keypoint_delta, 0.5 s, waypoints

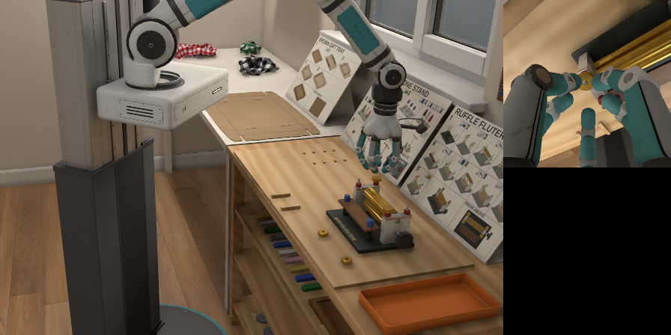R 355 636 1492, 0 100 0, -94 0 -33, 34, tips 0 -23 146, 21 -7 145, 16 18 145, -15 23 147, -20 -11 145. Base. Camera 792, 1 40 92, 100 -3 0

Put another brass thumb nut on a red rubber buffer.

R474492440489500538512500463t500492500i508498501m503507501r496503499l490502501 B500500500
